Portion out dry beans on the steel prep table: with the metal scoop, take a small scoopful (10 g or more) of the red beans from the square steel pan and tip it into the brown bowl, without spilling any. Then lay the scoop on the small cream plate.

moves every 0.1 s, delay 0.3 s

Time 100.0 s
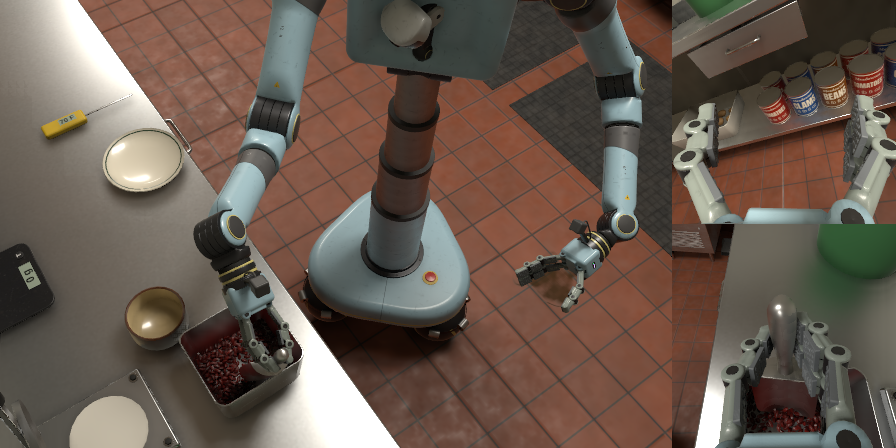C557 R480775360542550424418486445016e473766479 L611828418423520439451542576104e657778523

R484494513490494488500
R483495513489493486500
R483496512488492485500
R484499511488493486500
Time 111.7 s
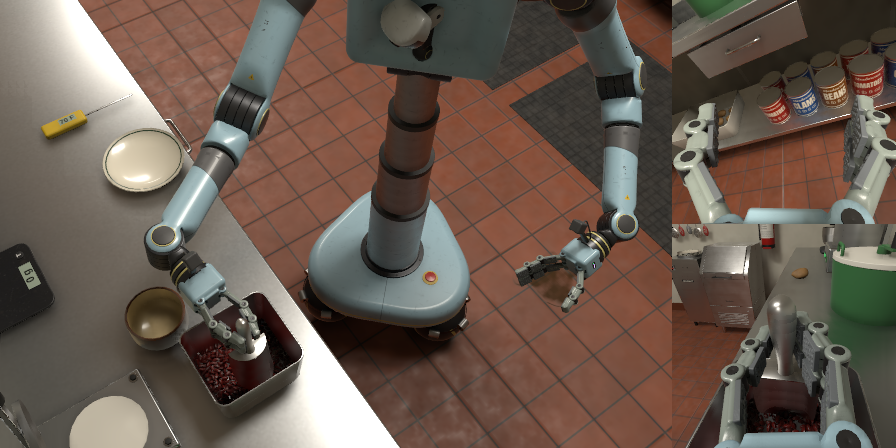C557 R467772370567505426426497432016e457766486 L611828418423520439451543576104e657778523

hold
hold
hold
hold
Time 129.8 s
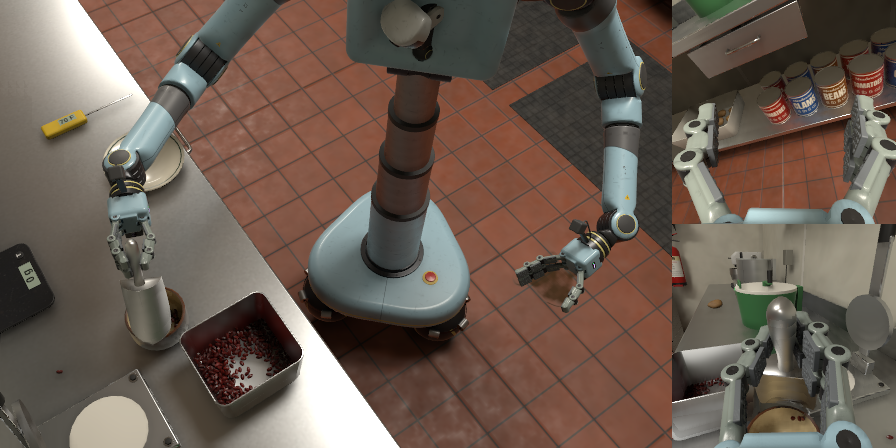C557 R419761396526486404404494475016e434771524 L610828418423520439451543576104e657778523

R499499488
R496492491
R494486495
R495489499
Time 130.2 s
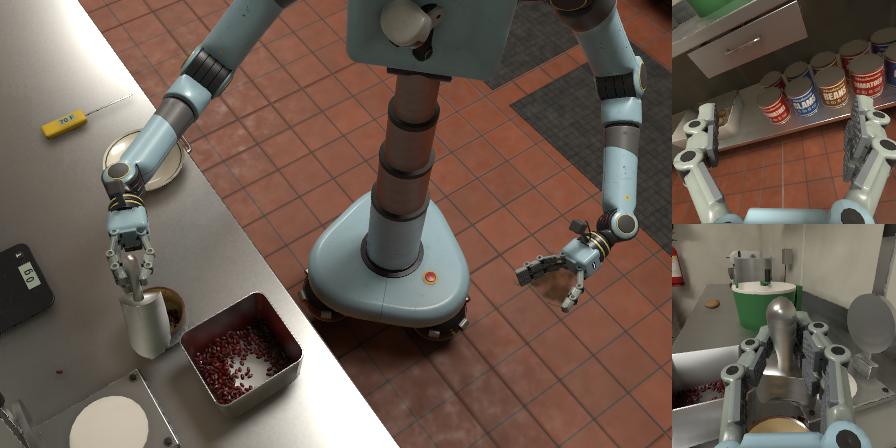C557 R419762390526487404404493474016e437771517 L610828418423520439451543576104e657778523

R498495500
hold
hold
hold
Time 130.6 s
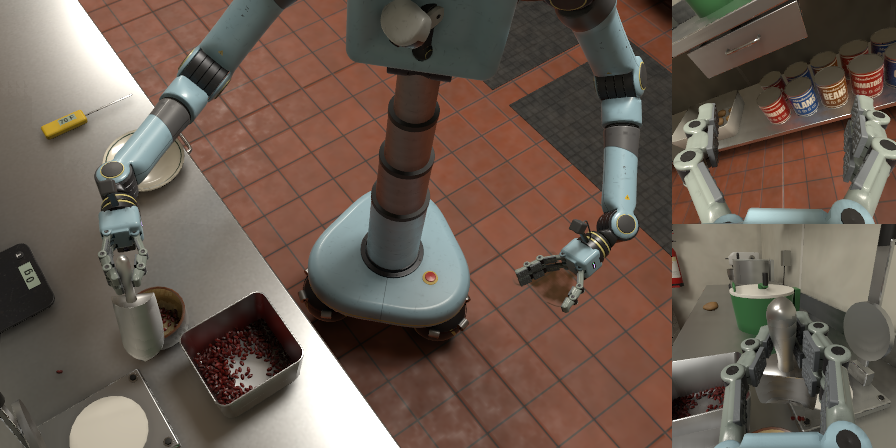C557 R418757388526487404403494475016e436769516 L610828418423520439451543576104e657778523

R502497508
R504494515
R504494523
R503497523500499500500
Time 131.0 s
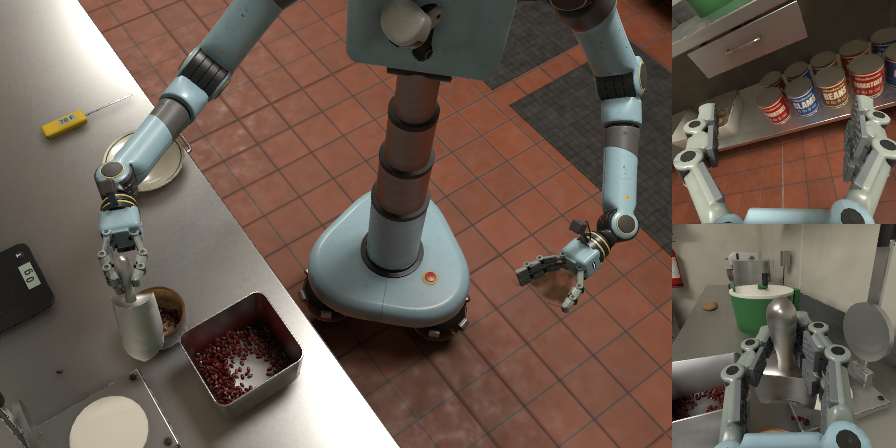C557 R418757389526487404403494475016e436769517 L611828418423520439451542576104e657778523

R503497512507499501500
R504495498514499501500
R504494486519500501500
R502496480520500502500
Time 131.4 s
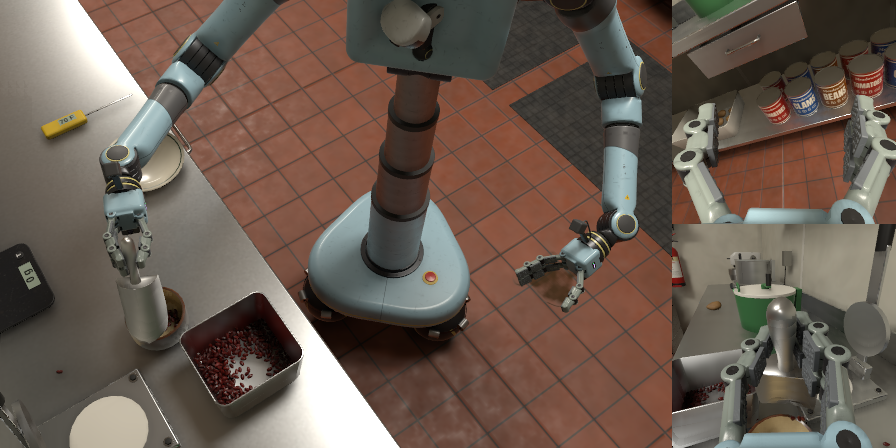C557 R419756397526490404404494474016e431768526 L610828418423520439451543576104e657778523

R501498475521501502500
R501501473521501501500
R502503471521501501500
R502504474518501502500
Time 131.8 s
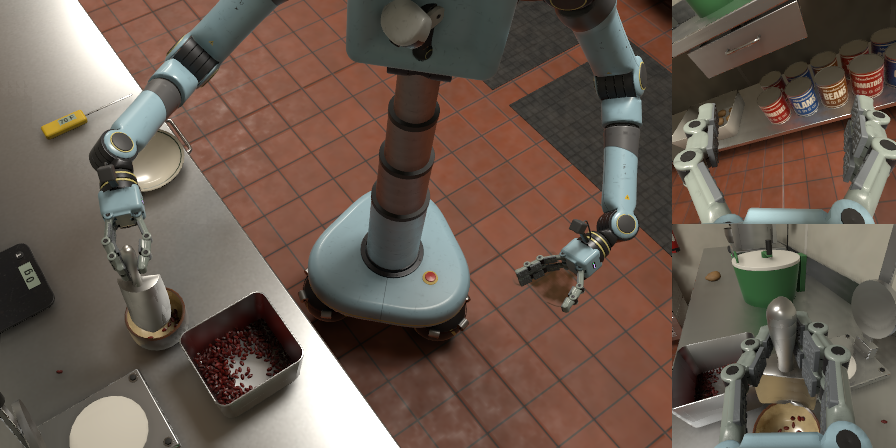C557 R420754389527518405404499473016e430765516 L610828418423520439451543576104e657778523

R501503493504501501500
R499502515489500499500
R497503528480499498500
R497503527479499498500
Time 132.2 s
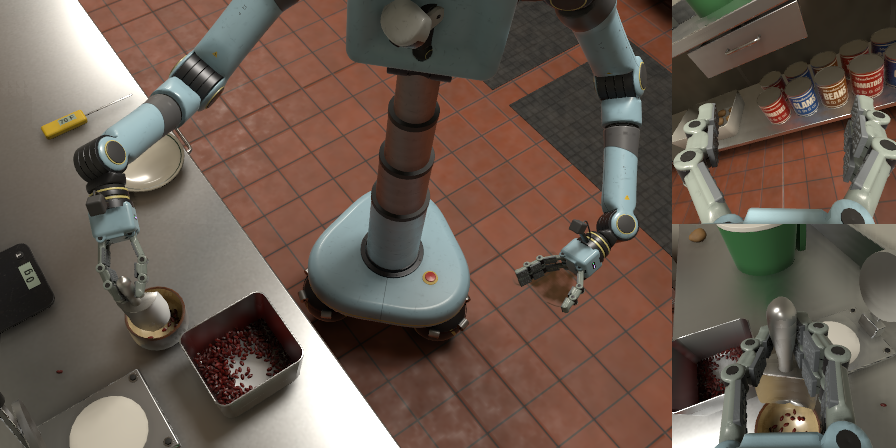C557 R421755380525538411403504475016e435760501 L611828418423520439451542576104e657778523

R499506520480500499500
R499508515481500499500
R498512511483500499500
R497516508485500498500
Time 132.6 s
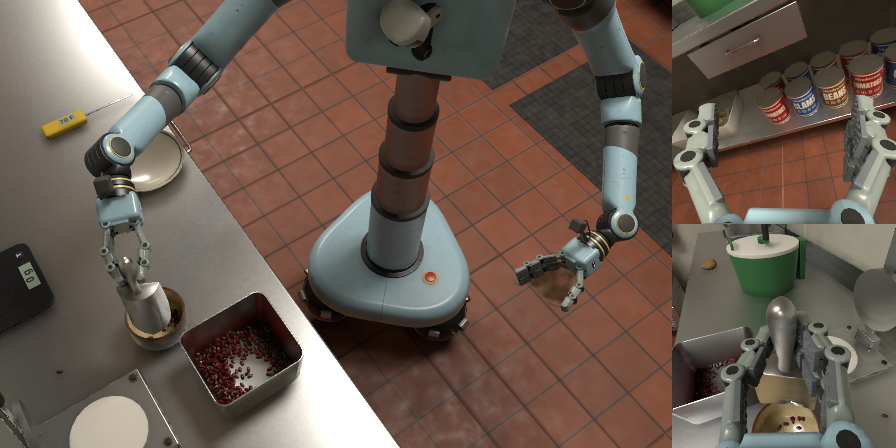C557 R420756390526512404404498473016e432766518 L610828418423520439451543576104e657778523

R498515504487500499500
R499510501489500499500
R499506499491500500500
R499503497493500500500
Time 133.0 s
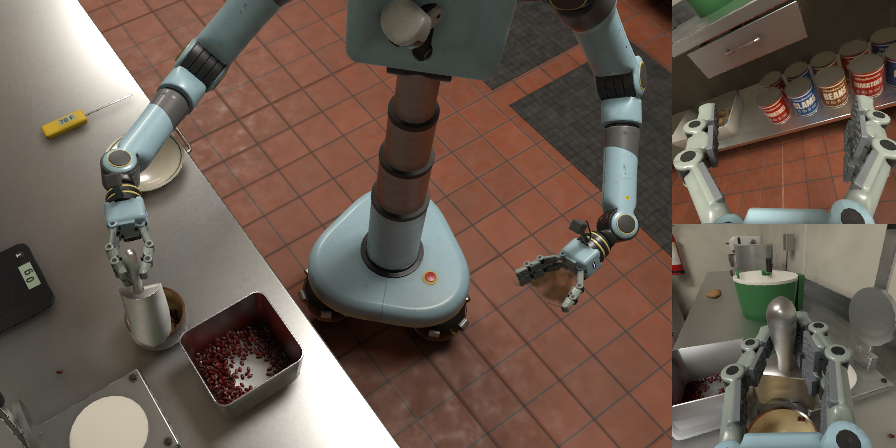C557 R419761393527490404404494474016e435770522 L610828418423520439451543576104e657778523

R496493494497501500500
R494485491501500500500
R495486494502500500500
hold
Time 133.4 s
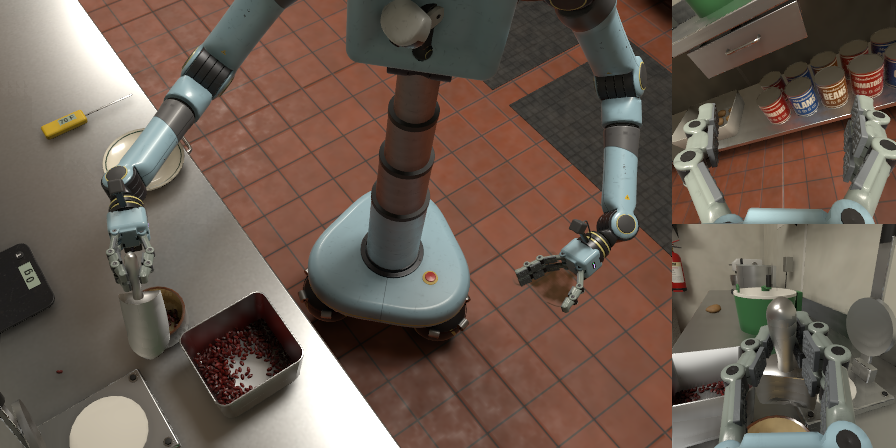C557 R419762392526481405404492475016e437771518 L610828418423520439451542576104e657778523

hold
R501500501500500500500
R501500500
hold
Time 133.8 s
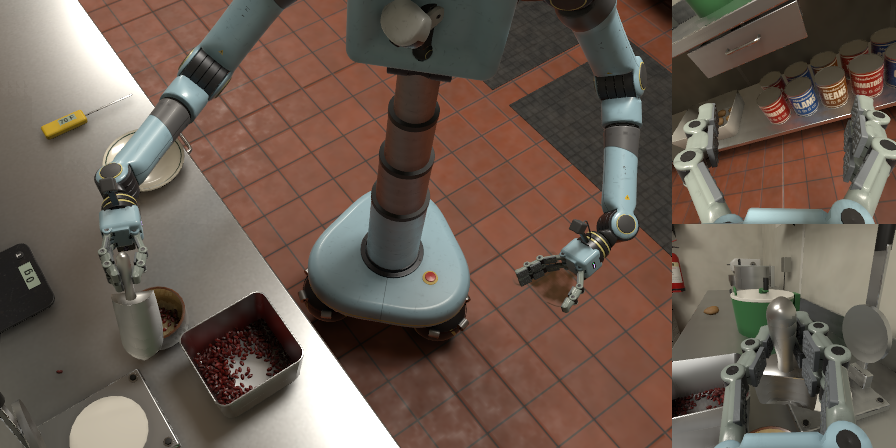C557 R417758390526483405404493475016e436770517 L610828418423520439451543576104e657778523

hold
R496500497501502503500
R491500492503505507500
R486501488505507511500
R483502485505508512500
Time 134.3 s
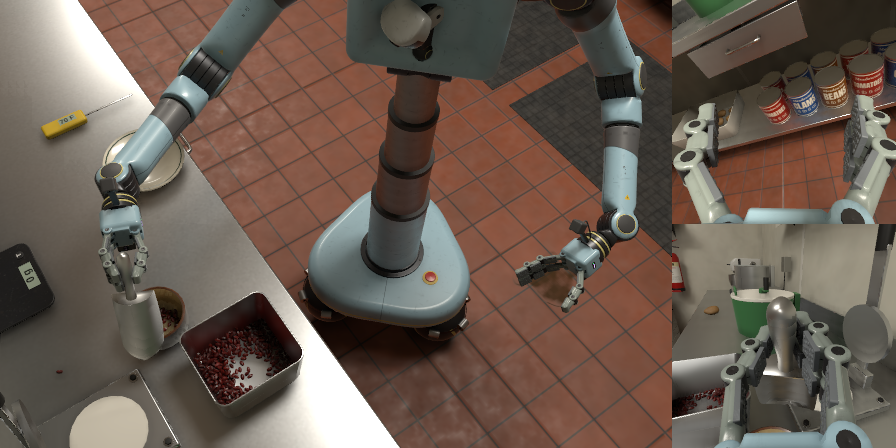C557 R417758390526483405404493475016e436770517 L610828418423520439451543576104e657778523

R482504484506509513500
R481507483506509513500
R481510482506509514500
R481514482506509514500
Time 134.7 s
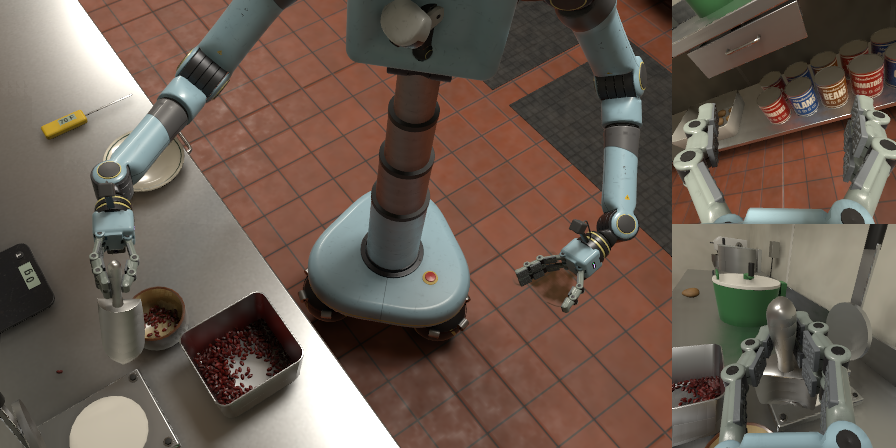C557 R411759385519493402404479483016e436767512 L610828418423520439451543576104e657778523

R481517481506509514500
R480520481506509513500
R479522480506509513500
R479524480506509513500
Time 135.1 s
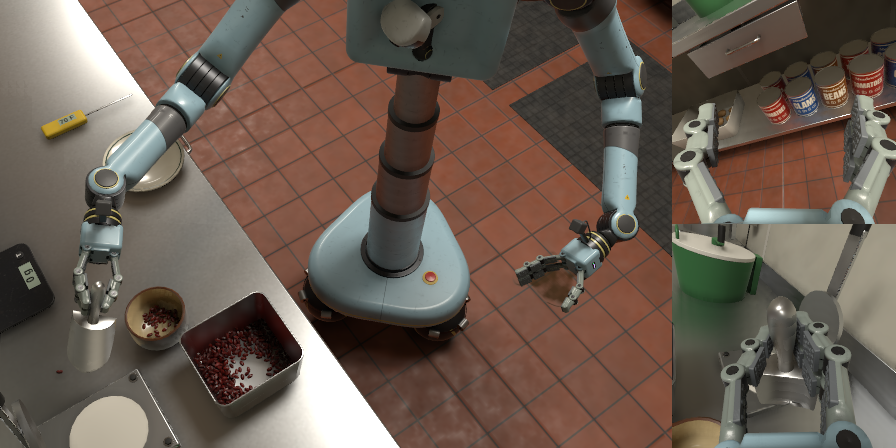C557 R403763377506504400408462493016e438765504 L610828418423520439451543576104e657778523

R481522483505508512500
R486518487504506509500
R492511493
hold
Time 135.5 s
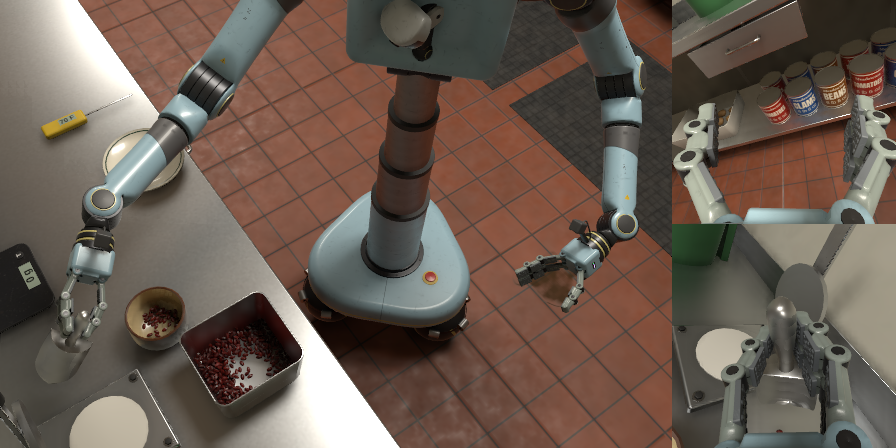C557 R395771369493511401416446500016e441760493 L610828418423520439451543576104e657778523

hold
hold
R500501501500500501500
R500503501
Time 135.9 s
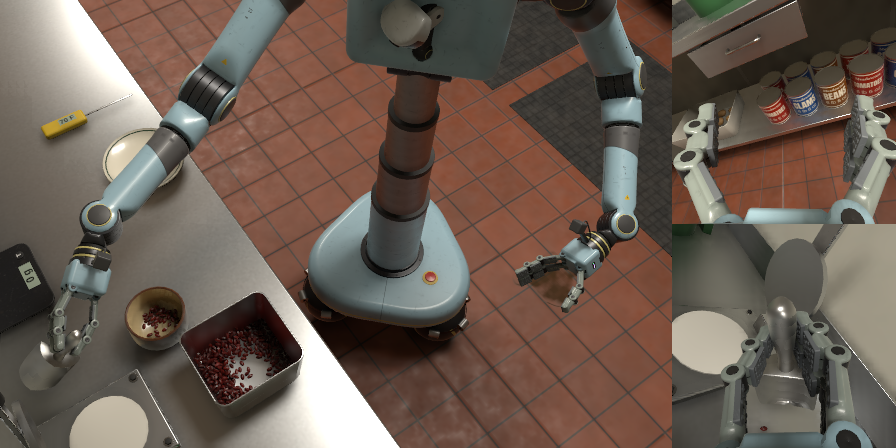C557 R392775366489513402419442501016e442757489 L610828418423520439451542576104e657778523

R500505501
R500506500
R500505500
R500504500
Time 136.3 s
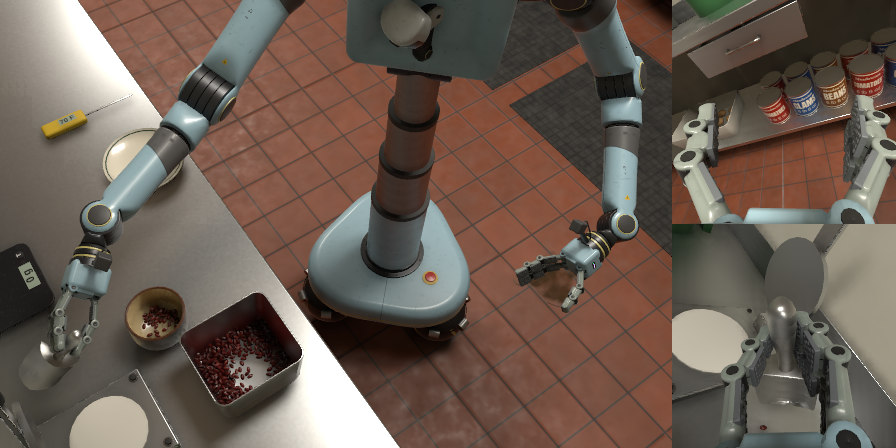C557 R392776366488514402419441501016e442757489 L610828418423520439451543576104e657778523

R500504501
R500503501
hold
R500501500
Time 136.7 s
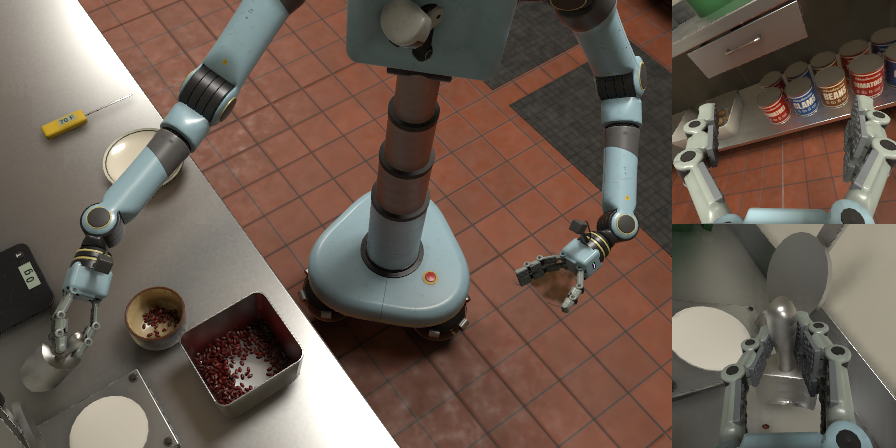C557 R392778366488513402419441501016e442756488 L610828418423520439451543576104e657778523

R500501500
R501502500
hold
R500502501
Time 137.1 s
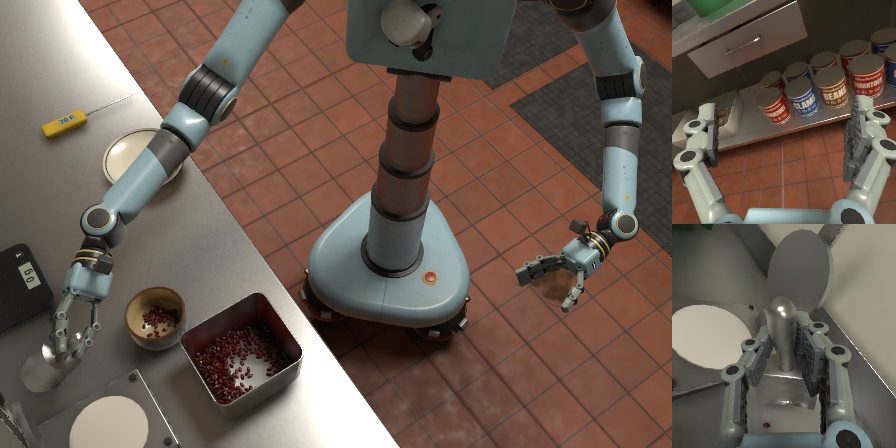C557 R392778366488513402419441501016e442756488 L610828418423520439451543576104e657778523

hold
R500501501
R500501500
R500502500
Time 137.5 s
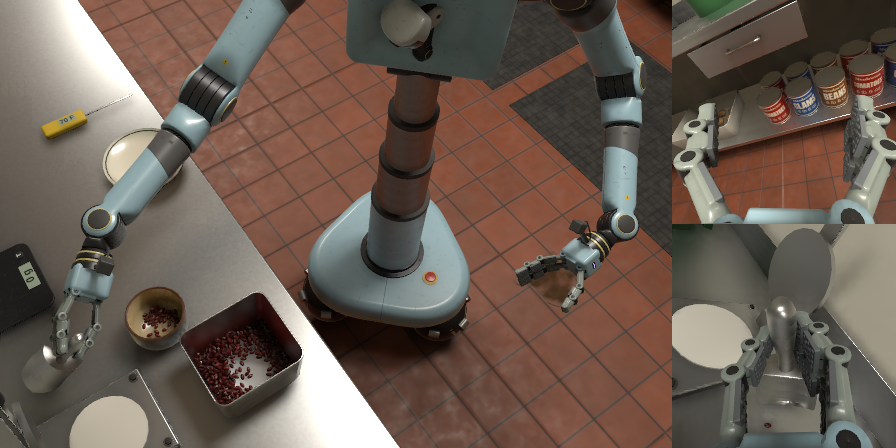C557 R392779366488514402419441501016e442756488 L610828418423520439451542576104e657778523

hold
hold
R501501501
hold
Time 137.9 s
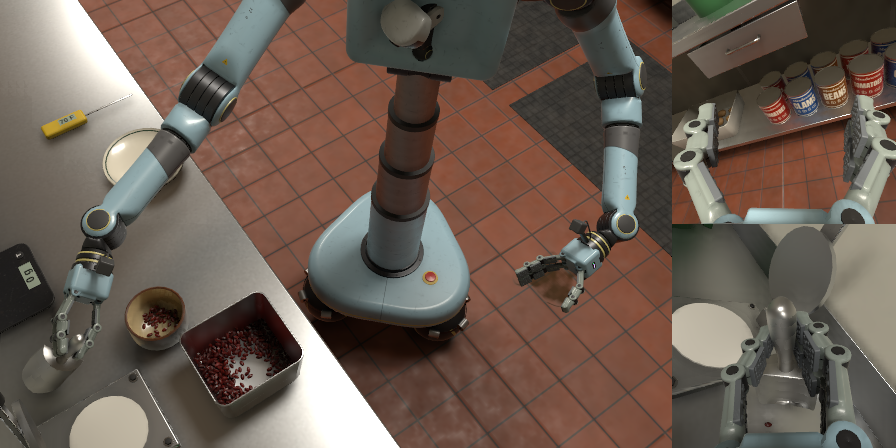C557 R392779366488514402419441501016e442756488 L610828418423520439451542576104e657778523

R500502501
R500501500
R500502500
hold
hold
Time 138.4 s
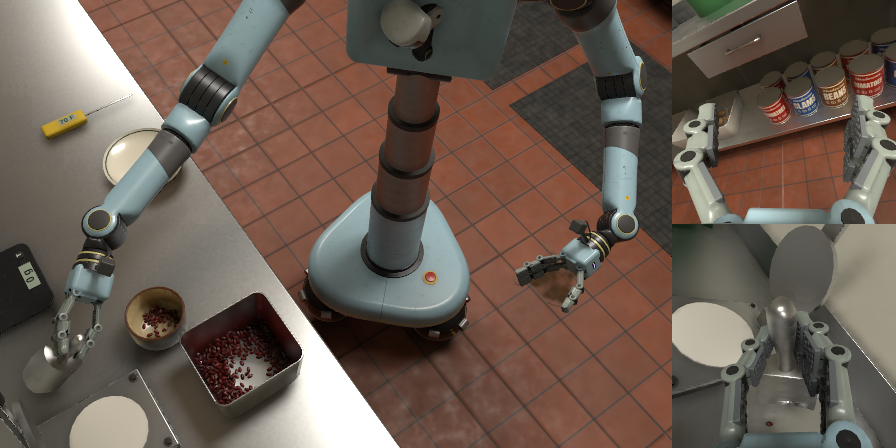C557 R392780367488513402419441501016e442756488 L610828418423520439451543576104e657778523

R500500500
hold
hold
hold
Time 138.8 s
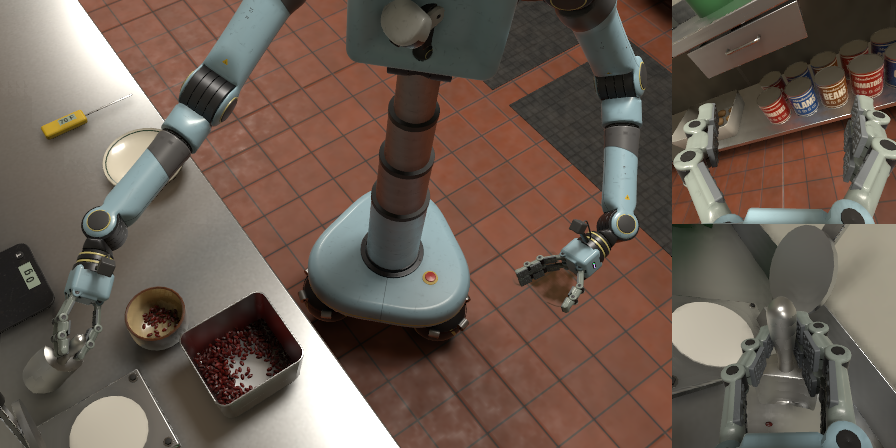C557 R392780366488513402419441502016e442756487 L611828418423520439451543576104e657778523

hold
hold
R501500504
R501500507
R502500511
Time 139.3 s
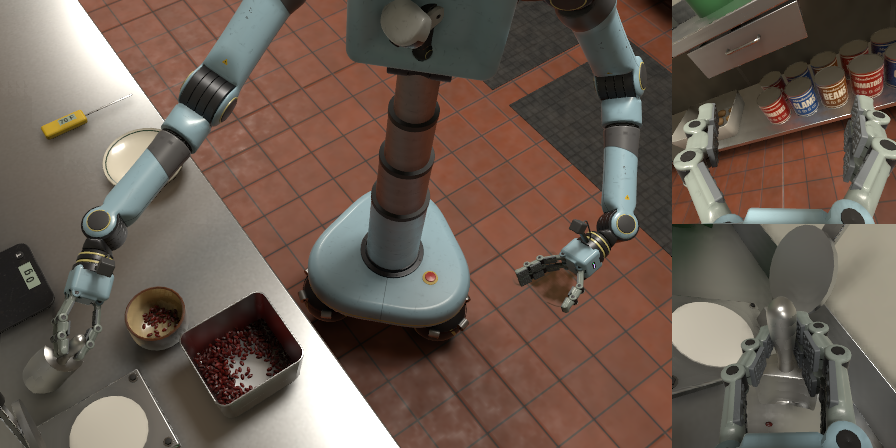C557 R392780366488513402419441501016e442756487 L610828418423520439451543576104e657778523

R503500512
R503500512500500500500
R503500509
R502500502503502499500
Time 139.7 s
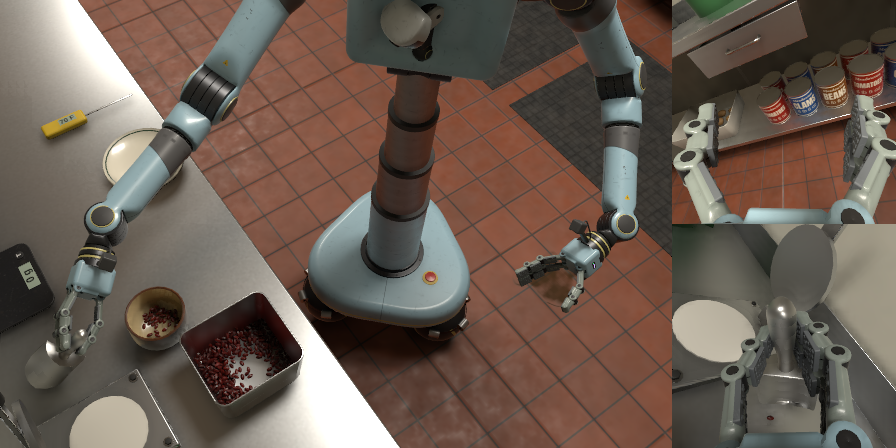C557 R393780370488514402419441501016e442761493 L610828418423520439451542576104e657778523

R500499495506504498500
R499498489509506498500
R498498485509507498500
R496497483510508498500
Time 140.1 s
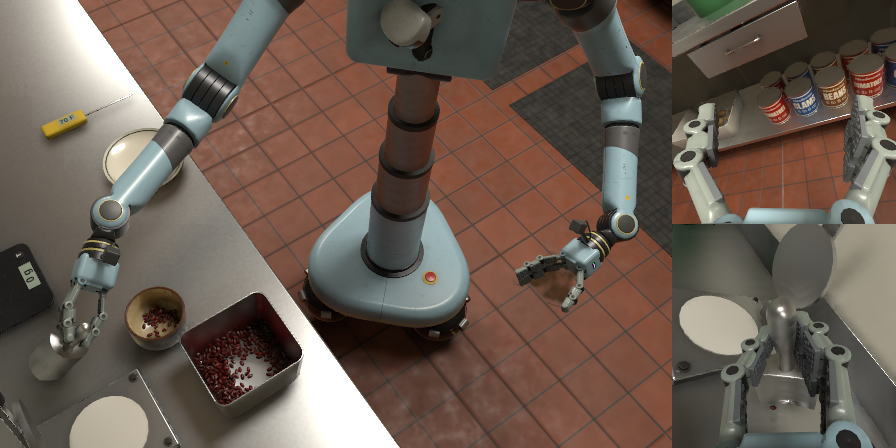C557 R393780371486518403418442501016e442763495 L610828418423520439451543576104e657778523

R495496483511508497500
R496493485512508497500
R497491488512508497500
R498487492511508496500
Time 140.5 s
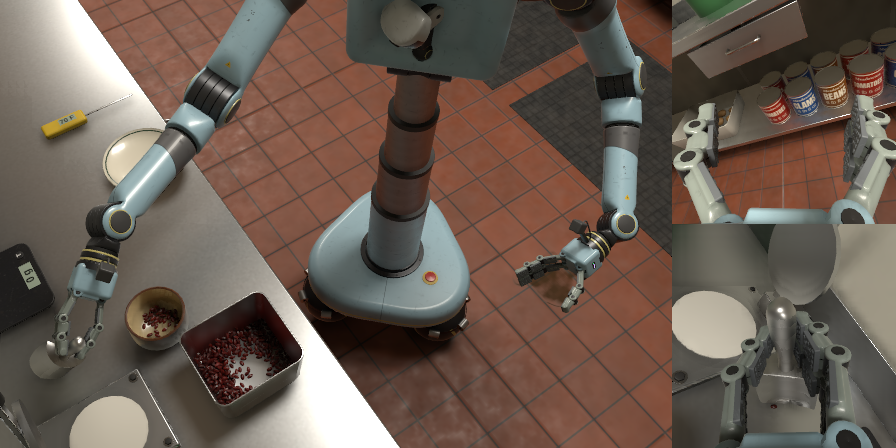C557 R392779365477532408416445502016e444757487 L610828418423520439451543576104e657778523

R498484496509507495500
R499488499506505496500
hold
hold
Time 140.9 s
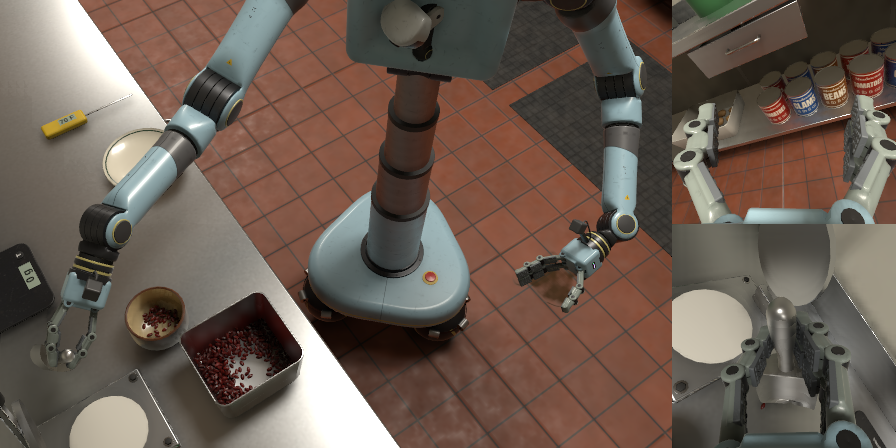C557 R391774361470547417413450503016e446748478 L611828418423520439451542576104e657778523

hold
hold
R502498503495499499500
R505496506491497497500
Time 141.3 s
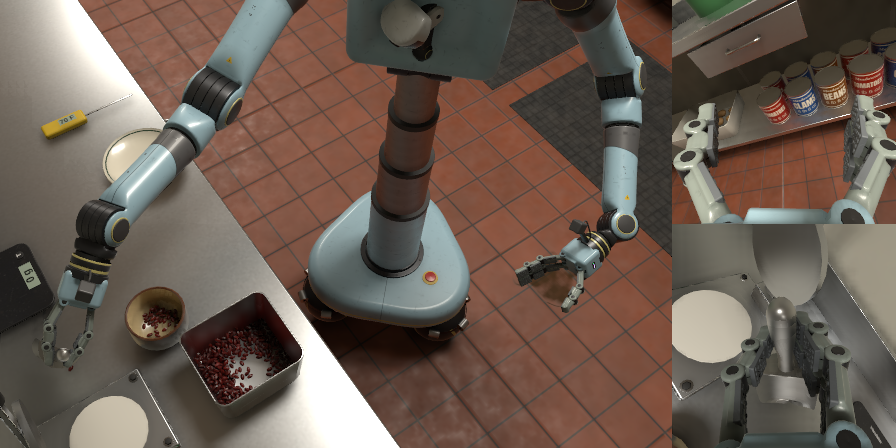C557 R391772361469550419413452503016e446747477 L610828418423520439451542576104e657778523

R506495509487496496500
R506493509485496496500
R506495510485496495500
R506497510484496495500
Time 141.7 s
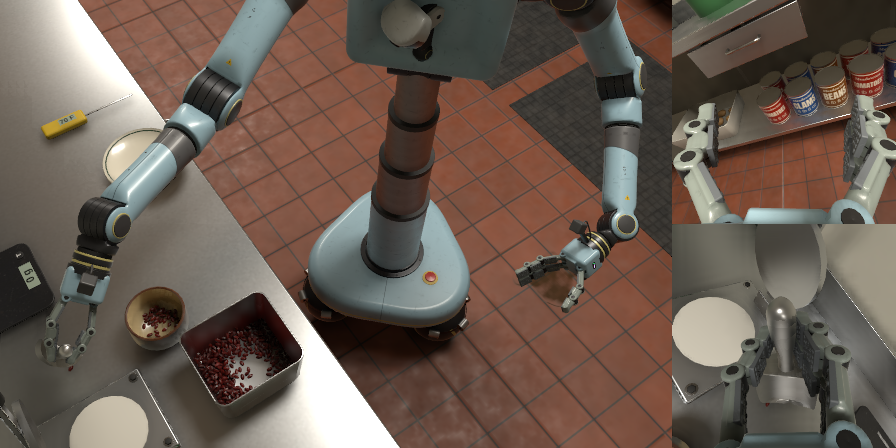C557 R392771362474542413411455506016e445753483 L610828418423520439451542576104e657778523

R499498511484496495500
R492499512485497494500
R487500513485497493500
R487503513485497493500
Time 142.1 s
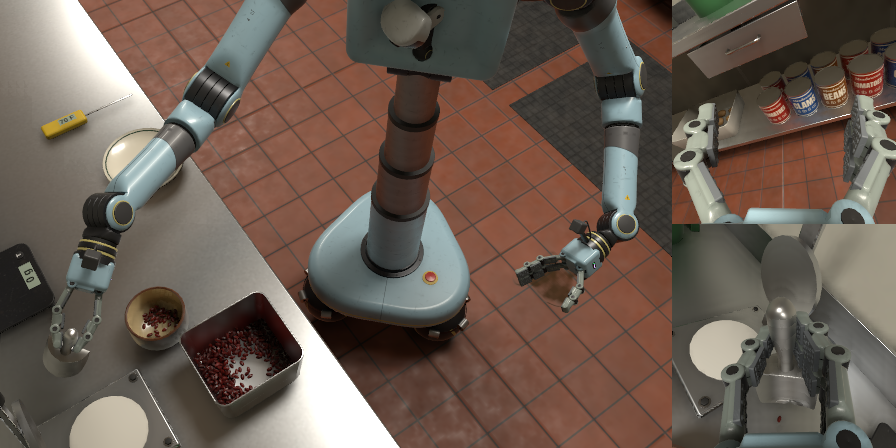C557 R394769366481523405408463509016e443760491 L611828418423520439451542576104e657778523

R488506513485498494500
R490509514486499496500
R493511515487500497500
R494510514488500497500
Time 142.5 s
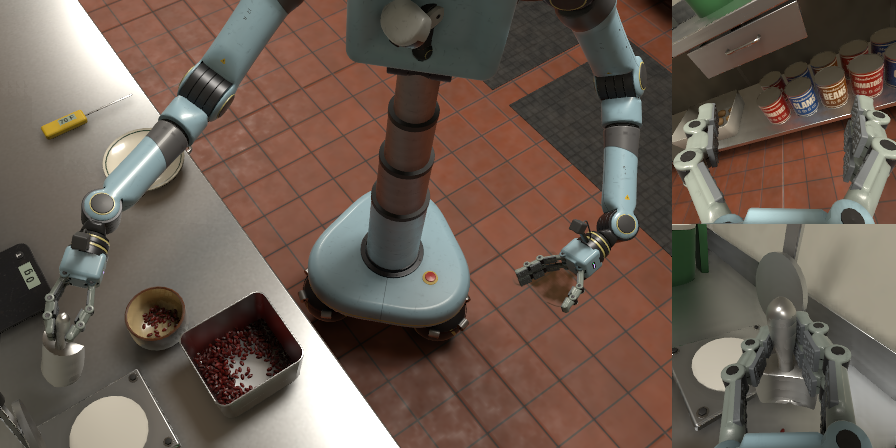C557 R389770372487504401404474512016e440761495 L610828418423520439451543576104e657778523

R496507509491500498500
hold
R500500500
hold
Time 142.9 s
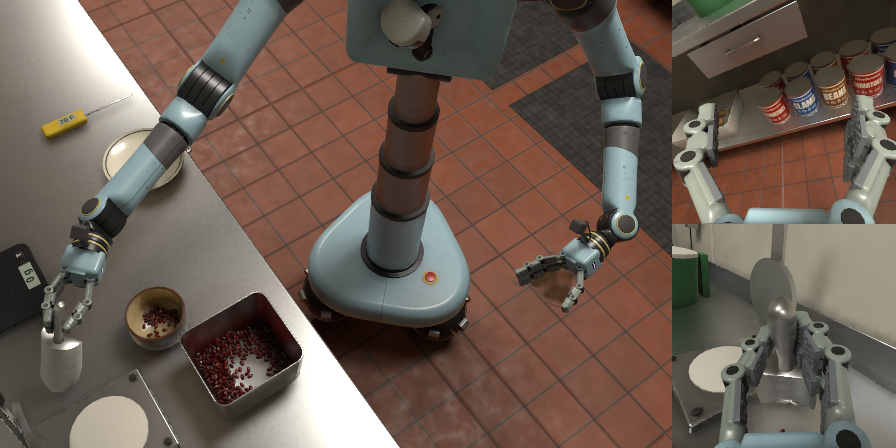C557 R386774377487488402403480515016e440761496 L610828418423520439451543576104e657778523

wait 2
R500501500
R501502500
R501502500
R500503501
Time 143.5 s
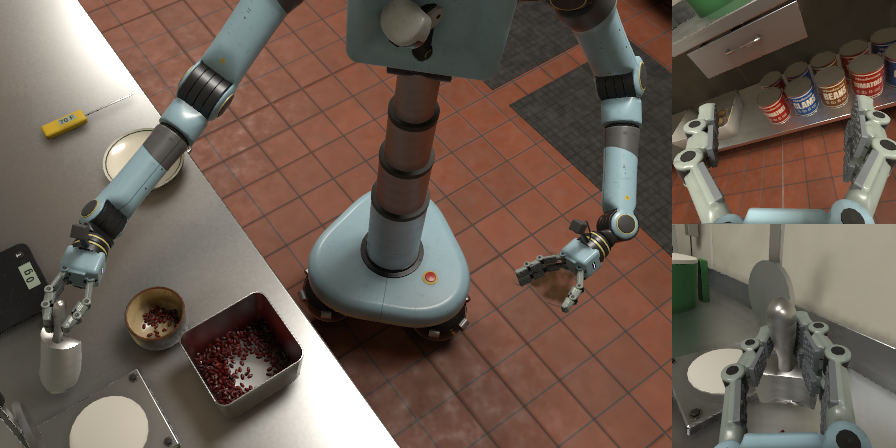C557 R386774377487488402403480515016e440761495 L610828418423520439451543576104e657778523

R500502501
hold
R501501500
hold
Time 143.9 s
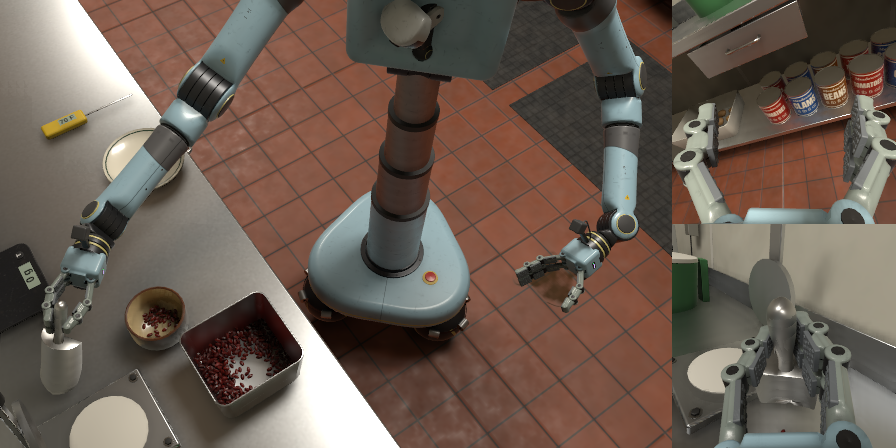C557 R386775377487488402403480515016e440761495 L610828418423520439451542576104e657778523

R500502500
hold
hold
R500501501
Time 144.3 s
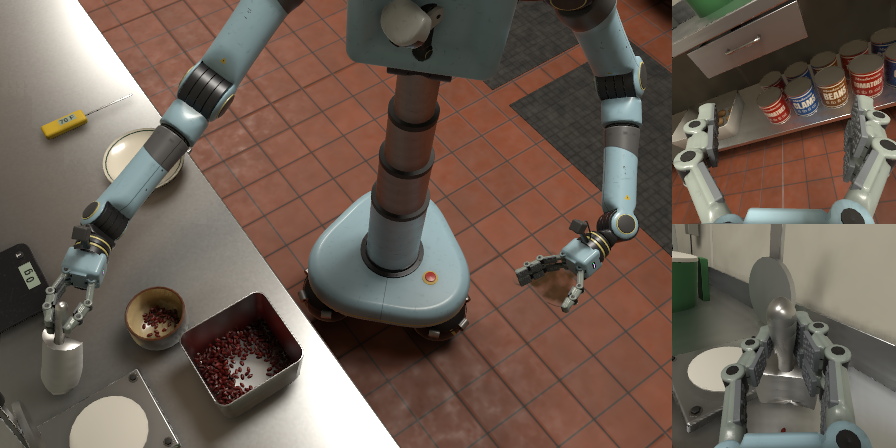C557 R387776377487488402403480515016e440760494 L610828418423520439451543576104e657778523

R500502501
hold
R500501500
R500501500
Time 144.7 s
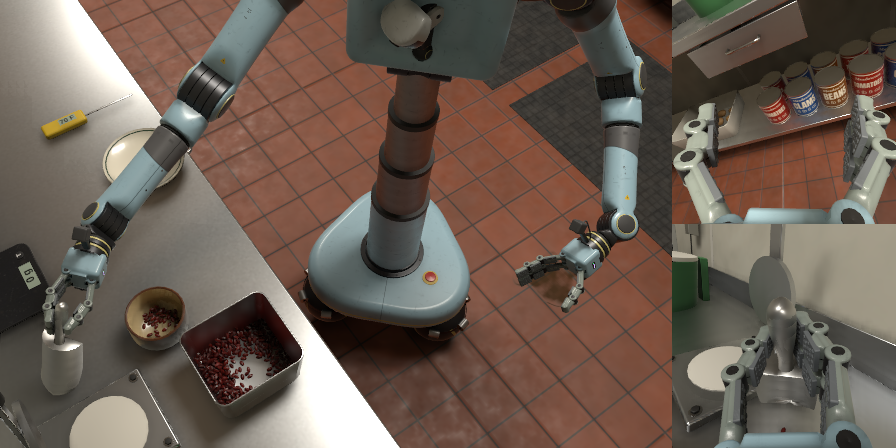C557 R386776377487488402403480515016e440760494 L610828418423520439451543576104e657778523

hold
R500501500
R500501500
R501502500
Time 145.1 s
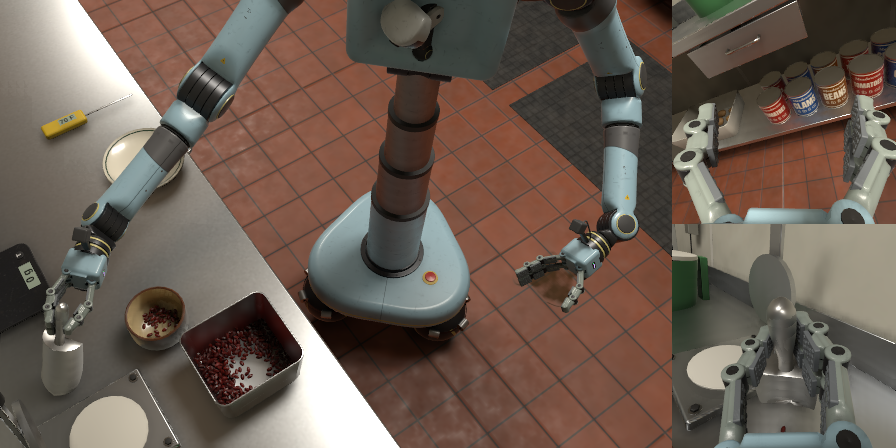C557 R386777377487488402403480515016e440760494 L610828418423520439451543576104e657778523

hold
R500502501
R500503501
R500500500500500500500
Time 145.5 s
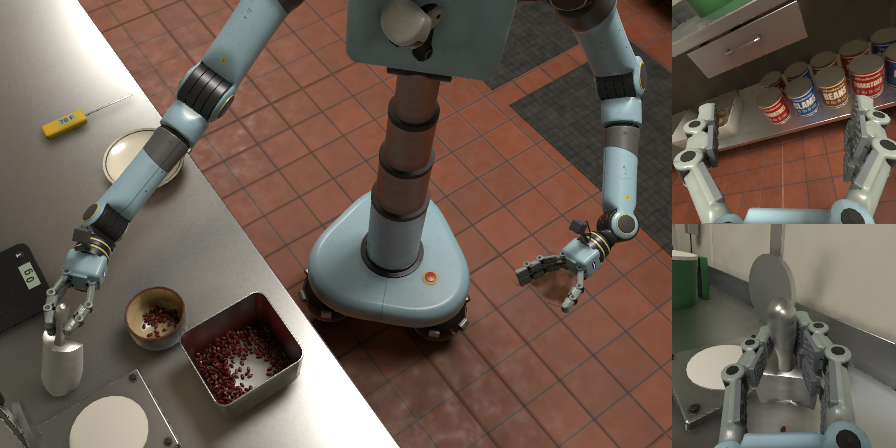C557 R387777377487488402403480516016e440760493 L611828418423520439451543576104e657778523

hold
hold
hold
hold
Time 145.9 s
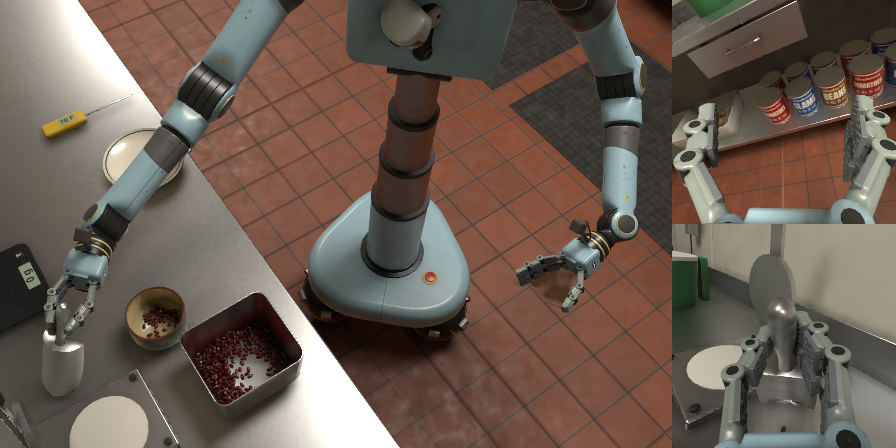C557 R387777377487488402403480516016e440760493 L611828418423520439451543576104e657778523

hold
R501500508501500499500
R502500515
R504500518
R504500514
R504500510
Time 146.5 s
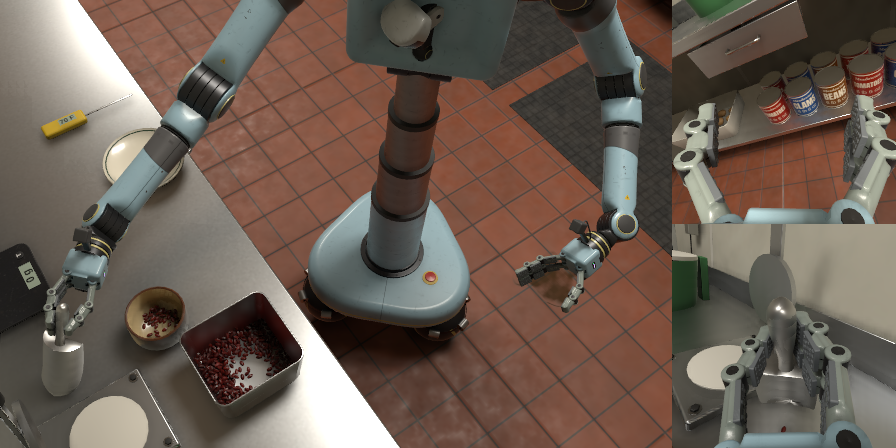C557 R387777378487489402403480515016e440763498 L611828418423520439451542576104e657778523

R503499507502500499500
R501497499507501498500
R499495491511501497500
R496494485513502496500
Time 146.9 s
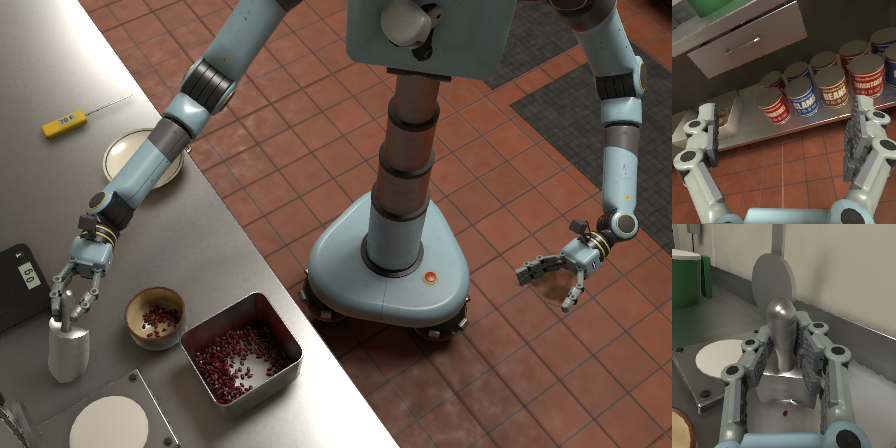C557 R388777384487489402403480515016e439768506 L611828418423520439451542576104e657778523

R495493483513502495500
R494493482514502495500
R494494481516502494500
R493495481518503493500
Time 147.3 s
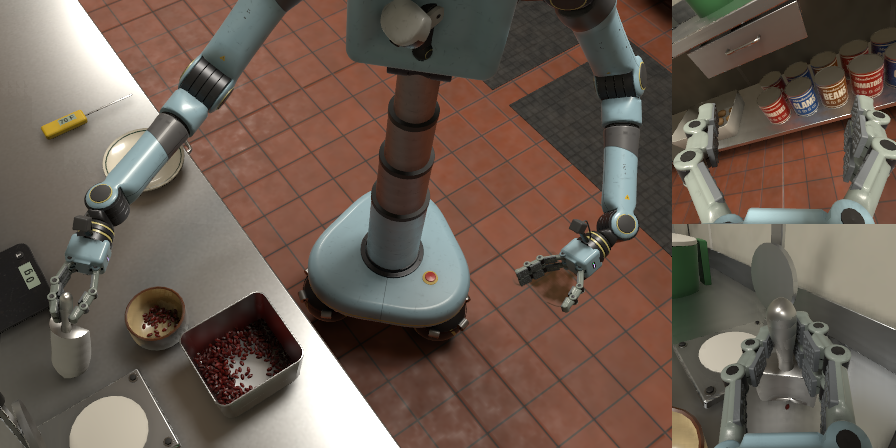C557 R388775380485505401403483514016e438765503 L611828418423520439451543576104e657778523

R493494482519503493500
R494492485519503494500
R495489489518503495500
R497489494514502496500
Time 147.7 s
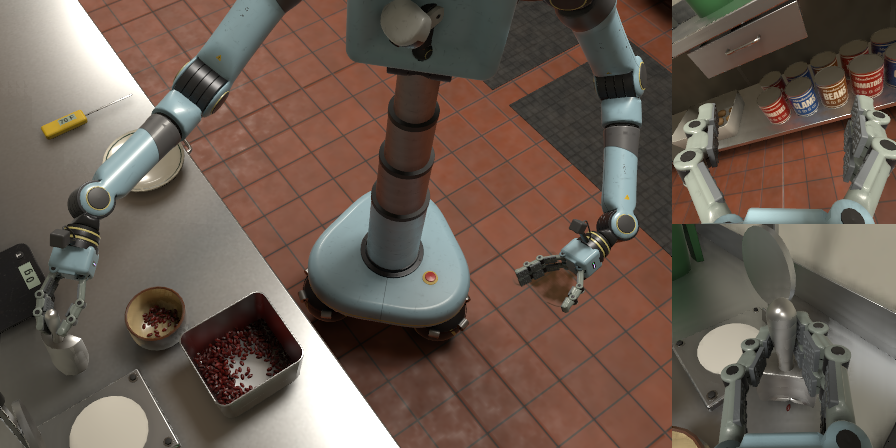C557 R385772372483529406402489514016e437755492 L610828418423520439451543576104e657778523

hold
R500499500502500499500
hold
R500500500500500500500
